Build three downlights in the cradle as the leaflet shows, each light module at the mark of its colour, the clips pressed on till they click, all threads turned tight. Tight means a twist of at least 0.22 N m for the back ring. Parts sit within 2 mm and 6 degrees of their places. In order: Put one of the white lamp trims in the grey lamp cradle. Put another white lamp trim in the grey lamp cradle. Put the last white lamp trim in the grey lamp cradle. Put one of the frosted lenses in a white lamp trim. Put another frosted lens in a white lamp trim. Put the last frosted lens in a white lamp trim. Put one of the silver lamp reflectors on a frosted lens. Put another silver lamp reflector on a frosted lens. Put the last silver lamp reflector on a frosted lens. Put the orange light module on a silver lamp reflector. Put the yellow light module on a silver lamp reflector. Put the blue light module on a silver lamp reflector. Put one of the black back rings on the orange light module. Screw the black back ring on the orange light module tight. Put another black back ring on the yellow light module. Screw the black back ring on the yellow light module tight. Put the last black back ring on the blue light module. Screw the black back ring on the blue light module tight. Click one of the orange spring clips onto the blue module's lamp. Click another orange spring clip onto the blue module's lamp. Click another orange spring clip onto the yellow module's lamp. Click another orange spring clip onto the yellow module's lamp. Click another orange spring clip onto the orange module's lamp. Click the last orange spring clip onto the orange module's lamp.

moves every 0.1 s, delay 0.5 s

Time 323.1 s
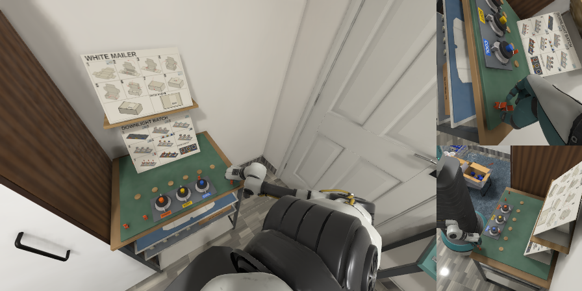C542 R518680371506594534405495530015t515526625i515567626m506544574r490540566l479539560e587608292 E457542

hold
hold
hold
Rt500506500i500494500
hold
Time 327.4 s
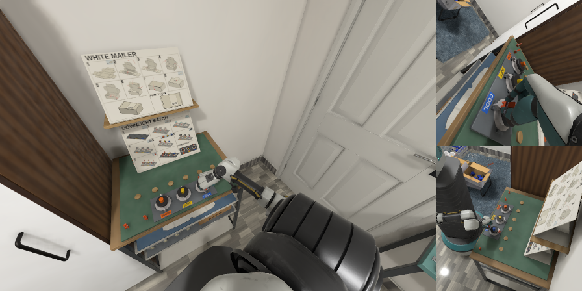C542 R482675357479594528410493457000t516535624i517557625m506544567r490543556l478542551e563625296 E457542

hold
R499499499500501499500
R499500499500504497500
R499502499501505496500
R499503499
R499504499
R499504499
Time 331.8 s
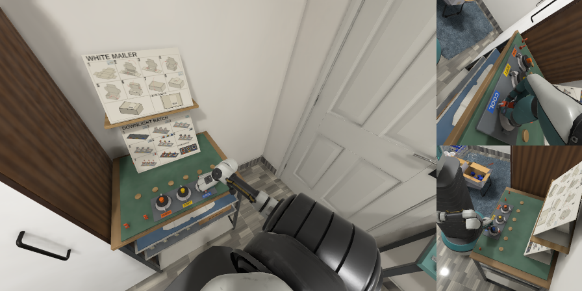C542 R482680358486595529409499459000t517535624i516557625m506533583r490543556l478542551e557629295 E457542

R501506500
R501503500499500500500
R500501499
R500501499m500500504
R499501499m500500505
Ri503483493m501501505
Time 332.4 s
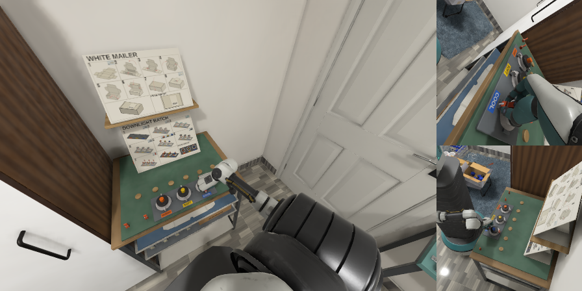C542 R482680359486595529409500459000t517535624i516557625m505534582r490543556l478542551e557629296 E457542

Rm501502506
Ri502483493m500503507
Rt501514495i500491497m500502503
Rt500499500i500499500m499500500
Rt500497500i501501500
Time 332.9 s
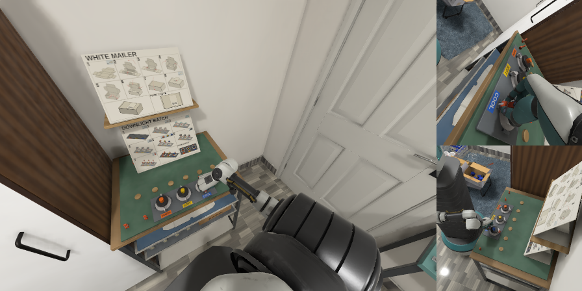C542 R482679357486595529409499459000t517536624i517557625m506533584r490543556l478542551e558628294 E457542

Rt500496500i500503500
Rt500492500i499508500m500502500r500499502l500499501
Rt499492500i498508500m501506493r500498506l501497503
Rt499495500i499505500m501509492r500499505l500498505
Rt499499500
Rm500505497r500500502l500500502
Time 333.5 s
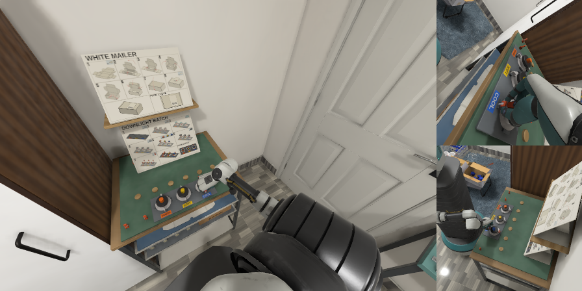C542 R482679357486595529409499459000t516533624i517560626m506533584r490543556l478542551e558629294 E457542

Ri499500499m500502499r500500502l501500502
R499493499r500500502
R499485499r500500502l501500502
R501474500r500500502
R503464502r500500502l500500502
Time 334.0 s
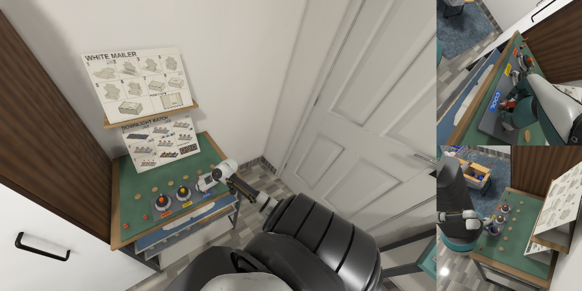C542 R482680357486595528409499459014t516526624i516568626m507542575r490541561l478539556e558629294 E457542

R513462507500500501500
R527469515500499501500r500499501
R541481522500499501500
R549489526500499502500
R551496527500499502500
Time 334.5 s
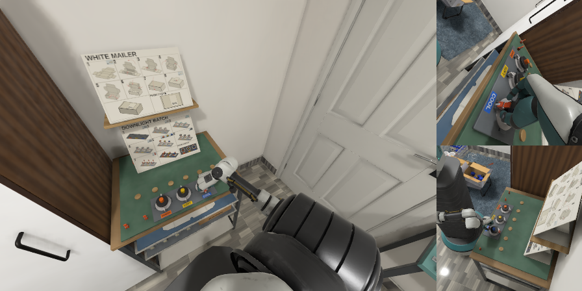C542 R482673357486595529409499459014t515526624i515567625m507544574r490541564l479539558e562625297 E457542

R550501528
R547508527500499501500
R540516522500499502500
R529521515
R515520507
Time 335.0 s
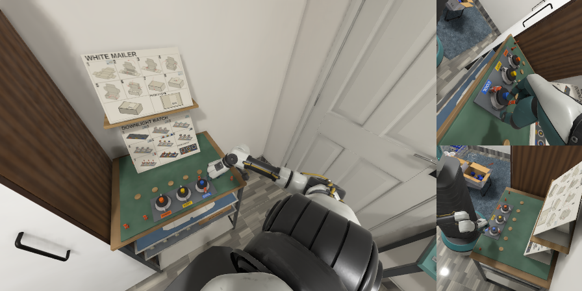C542 R501662368483594528410497458014t515526624i515567625m507544574r490540566l478539559e583596312 E457542

R505514502500500500500
R500506500
hold
hold
hold
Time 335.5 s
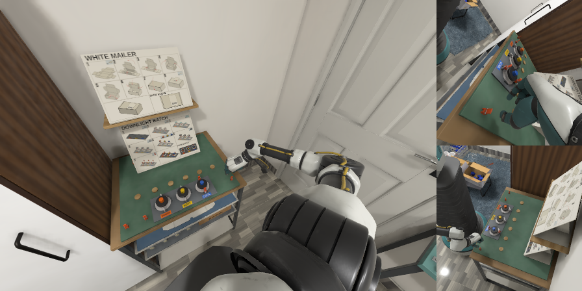C542 R519669377481594528410495456014t515526624i515567625m507544574r490540566l478539559e584592314 E457542

hold
R499505499500501500500
R499512500500502500500
R498519500500503500500
R498521500500503500500
R498519500
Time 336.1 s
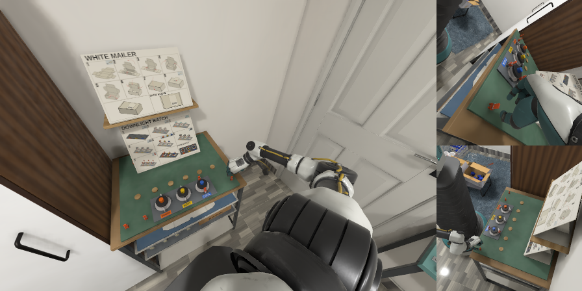C542 R519672378481594529410495457014t515526624i515567625m507544574r490540566l478539559e583595313 E457542

R499515499501501499500
R500508499
R500504499
R500500500500500500500
hold
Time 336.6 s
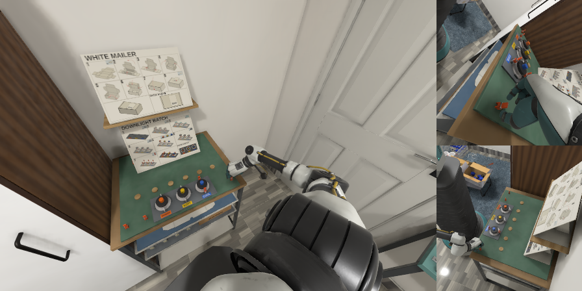C542 R519681378481594529409494460014t515526624i515567625m507544574r490540566l478539559e578604310 E457542

hold
Rt500505500i500497500
hold
Rt500505500i500496501
Rt499504500i500496500
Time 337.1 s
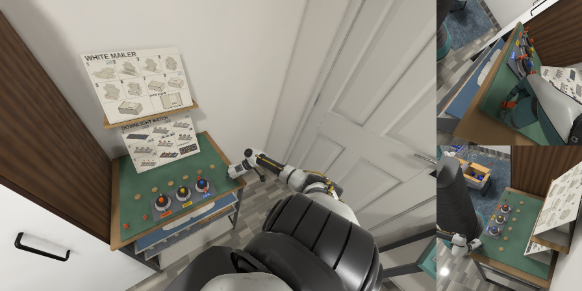C542 R519684378482594530408495460014t515526624i515567625m507544574r490540566l478539559e577606310 E457542

Rt500504500i501495500
Rt500504500i501494500
Rt500505500
Rt500501500i500499500
Rt501511496i502489496m500500499r500500499l500500499
R499499499t502521491i503479491m500500497r500500497l501500497
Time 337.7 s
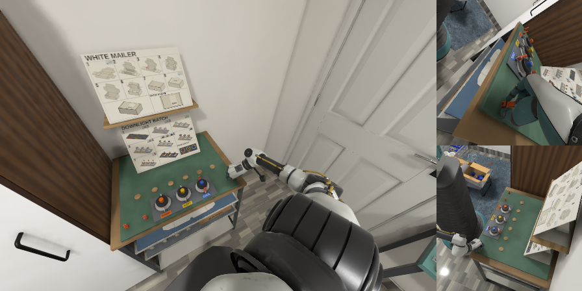C542 R519684378482594530408495460006t515533625i515563625m507544574r490540566l478539559e577606310 E457542

R499497499t503528487i505473487
R498490499t503526488m500500497r500500497l501501497
R496480499t503526488i505473487m500500497r500500497
R487469497500499500500m500500497l501501498
R475463493t503526489m500500497r500500497l500500498
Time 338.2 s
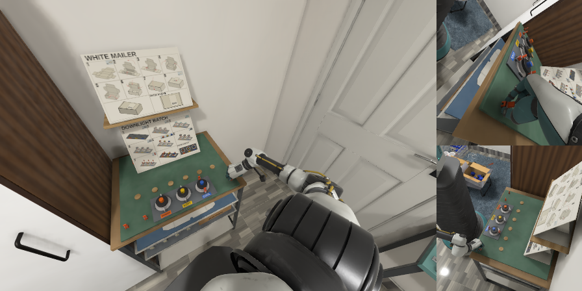C542 R519684378482594530408495460001t515536624i516559625m507544573r490540565l478539559e577606310 E457542

R460466490500498500500
R450476488499498500500t504526489m500500497r500501497l500500498
R442486487499498501500
R441493487500498501500t505526489m500500497l500501498
R441497486500498501500m500500497r500501499
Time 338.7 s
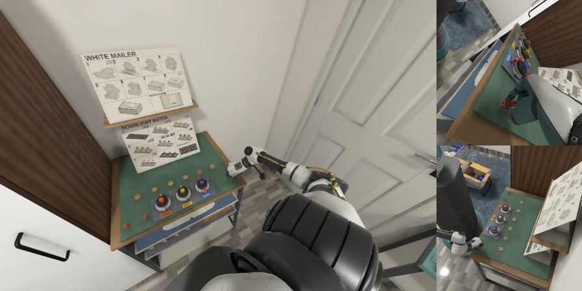C542 R516675378482594530409495460000t515537624i517559625m507544568r490540561l479540555e581599311 E457542

R441498486500498500500
R441499486500498500500
R441500487500498500500t506526489m500501500r499501499l500501500
R442502486500498500500
R443505486500498500500
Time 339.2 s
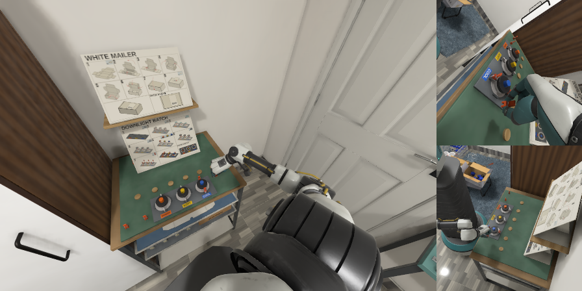C542 R488667371480594528410494456000t514537624i517558625m507544564r490541557l478541551e566616308 E457542

R449511488500498500500
R458516490
R476515493501499500500
R490511496
R499505499
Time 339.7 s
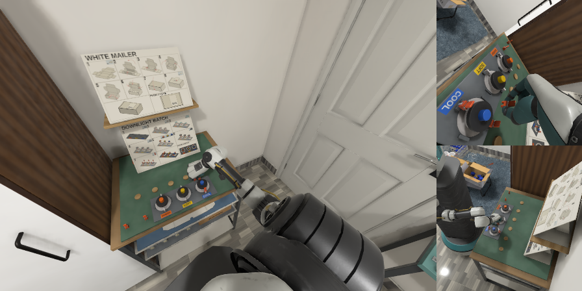C542 R462668366479594527412494454000t515537624i517558625m507545563r490542556l478542551e534631301 E457542

hold
hold
hold
hold
hold
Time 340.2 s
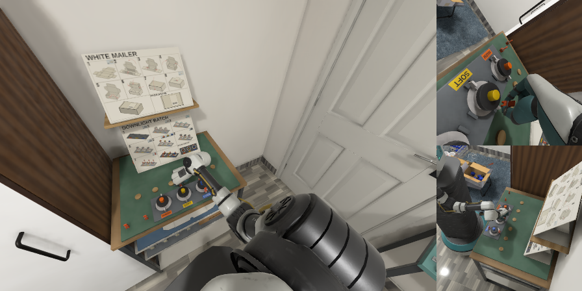C542 R448675363479594527413494452000t516537624i517558625m507545563r490542556l478542551e521632298 E457542

R501498498
hold
hold
hold
Rm499498502r500501499
Rm499500505
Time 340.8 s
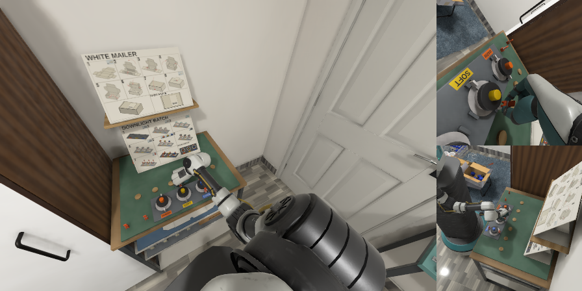C542 R448675362478594527413494452000t516537624i517558625m507545563r490542556l478542551e521632298 E457542

Rm499500505
Rm500499505
hold
Rm500498503
Rm500498503
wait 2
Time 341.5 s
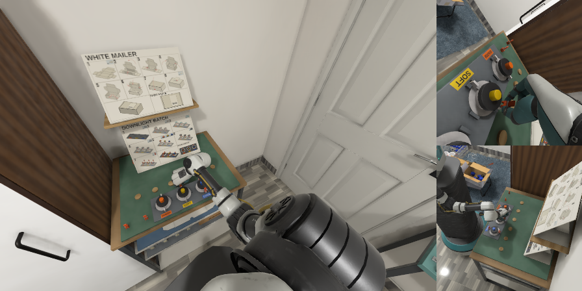C542 R448675362478594527413494452000t516537624i517558625m506544569r490543556l478542551e521633298 E457542

R500499500500501500500
R499500502500504500500
R499501502500506500500
R499502500
R500503499
R500504499
R500504499
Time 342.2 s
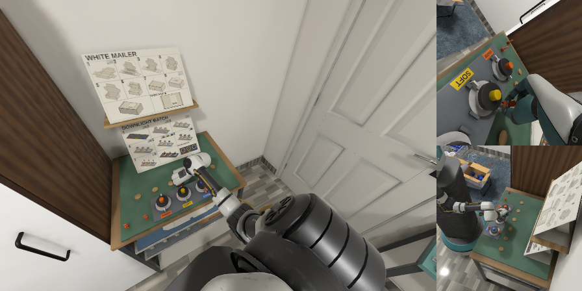C542 R448675363479594527412494453000t516537624i517558625m506541573r490543556l478542551e521633298 E457542

R500503499
R500502499500500500500
R500502499
R500501499
R500500499
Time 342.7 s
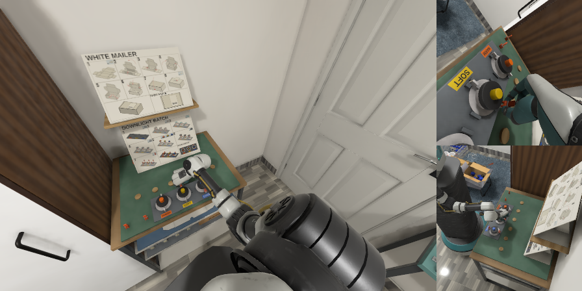C542 R448677363480594528410494457000t516537624i517558625m506541573r490543556l478542551e521633297 E457542

R500500499
hold
hold
Rm500498503
hold
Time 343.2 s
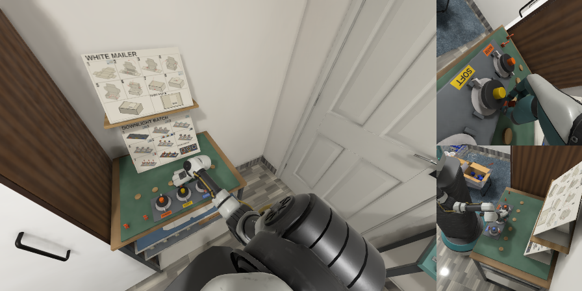C542 R448679364480594528410493457000t515537624i517558625m506541573r490543556l478542551e521633297 E457542

Rm500498503
Rm500498503
Rm500498503
Rm500498503
hold
hold
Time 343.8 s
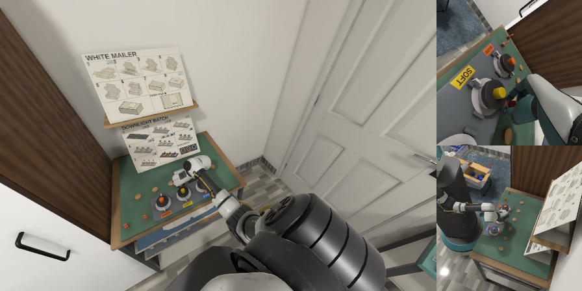C542 R448679364480594528410493457000t515537624i517558625m506538577r490543556l478542551e521633297 E457542

hold
Rm500499503
hold
Rm500499503
Rm499499504
hold
Rm499500505
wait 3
R501503498499498499500
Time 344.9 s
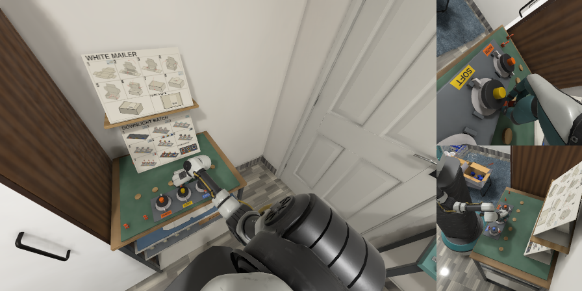C542 R448679364480594528410493457000t516537624i517558625m506534583r490543556l478542551e521633297 E457542

R502506497498497498500
R503509497497498498500m501501505
R504512497497499498500m502502506
R504514496497500497500m501504508
R505515496497500497500
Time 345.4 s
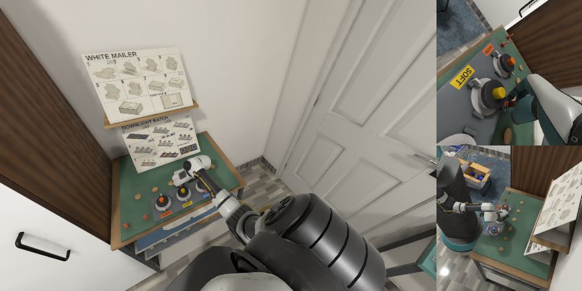C542 R448679364480594528410493456000t516537624i517558625m505533584r490543556l478542551e521633297 E457542

R505516495497500497500m500505508
R505517495
hold
hold
R504513496499500498500
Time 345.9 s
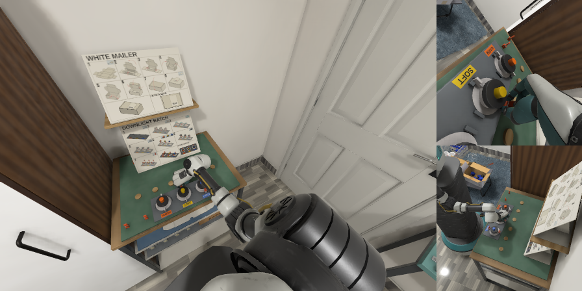C542 R448680364480595525411494455000t516537624i517558625m506533583r490543556l478542551e520632299 E457542

R502508497500500499500
R501504498501500500500
R500501498501499500500
R500501498m498500504
R500501498500500500500m498500504
Ri502483494m498501505
Rm499502506
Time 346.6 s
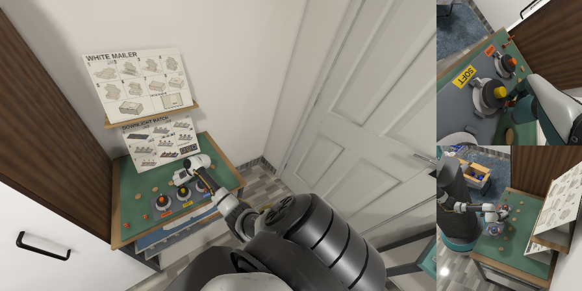C542 R448679364480595526411494455000t515537624i517559625m507534583r490543556l478542551e520632299 E457542

Ri502483493m500502506
Rt502513496i501490497m500501502
Rt500499500i500499500m500500499
Rt500497500i500501500
Rt500496500i500503500
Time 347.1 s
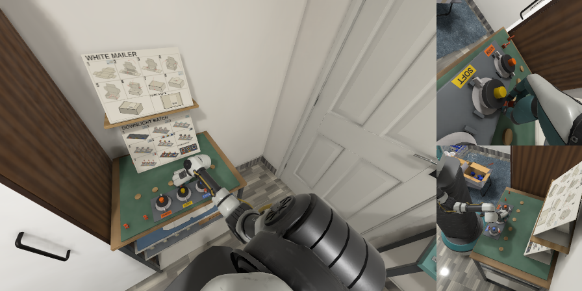C542 R448679364479594527411493455000t516538624i517560626m504534586r490543556l478542551e520632298 E457542

Rt500491500i499508499m501502500r500499502l500499501
Rt500491500i499508499m501506493r501497503l500500503
Rt500494500i499504500m501509492r500499505l500499504
Rt500498500m501507494r500499503
R499494499i499499500m501503499r500500502l501498505
R499486499m500501499r500500502l501498503
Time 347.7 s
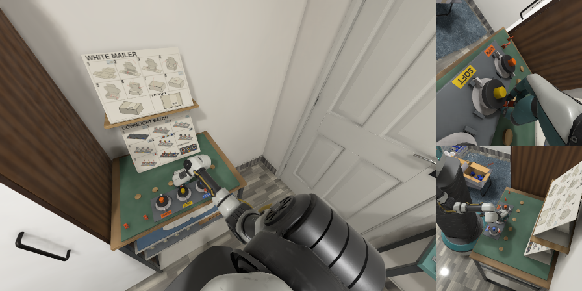C542 R448679363480594526411493455000t515533624i517562626m505534583r490543556l478542551e521632298 E457542

R500477499499501499500r500500502l501499503
R500471500496503497500r500500502
R499473500492505494500r500500502
R498479501489508492500r500500502l500500501
R500488500487509491500r500500502
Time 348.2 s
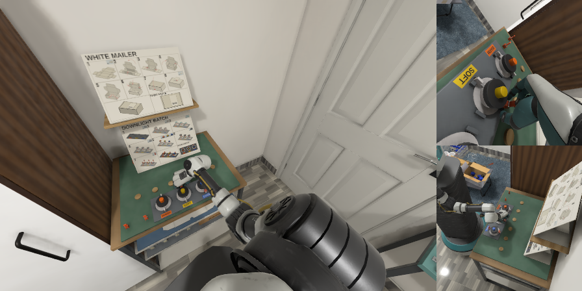C542 R448679363480594526411493455014t515526624i515568626m506543575r490541561l478540557e521632298 E457542

R502492499486509491500r500500502
R504495499488508493500
R504497499491506495500
R504498498494504497500
hold
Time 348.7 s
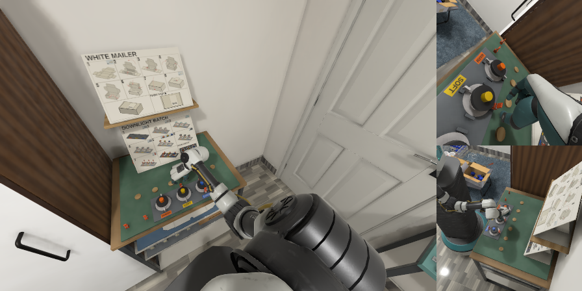C542 R448668363489598516407496463014t515526624i515567625m506543574r490541564l479539559e516630302 E457542

hold
hold
B499500504
B496502516
B491504533
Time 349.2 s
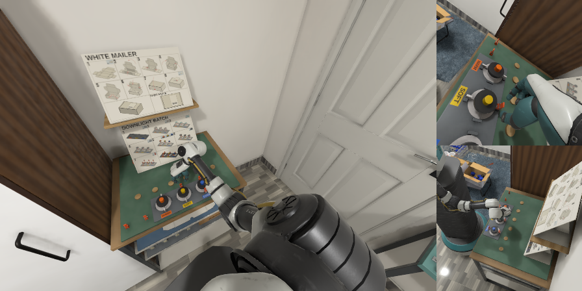C542 R451667363500600500404500473014t515526624i515567625m506543574r490541566l478539560e515627305 E457542

B487506549
B484506561
B482507570
B480507573
B481508570
B484507561
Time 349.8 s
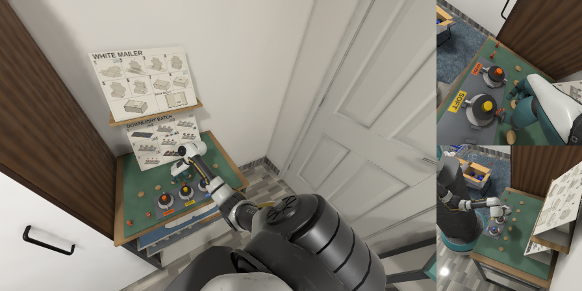C542 R451667362500600500404500473014t515526624i515567625m506543574r490541566l478539560e514628304 E457542

B488505548
B492503532
B496501514
hold
hold
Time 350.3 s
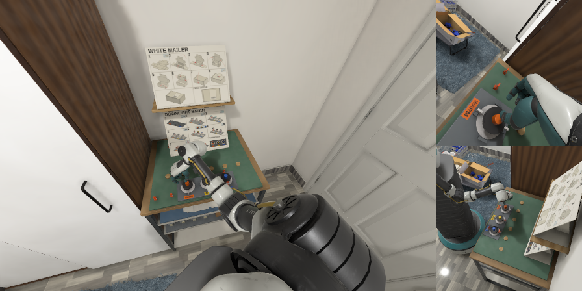C542 R451667363500600500404500473014t515526624i515567625m506543574r490541566l478539560e513627305 E457542

hold
hold
hold
hold
hold
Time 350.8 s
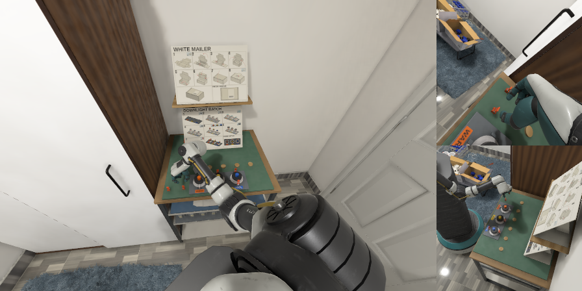C542 R451667363500600500404500473014t515526624i515567625m506543574r490541566l478539560e515627306 E457542

hold
R500500499503502501500
R499501498506504503500
R499504496511507504500
R499506496515509505500
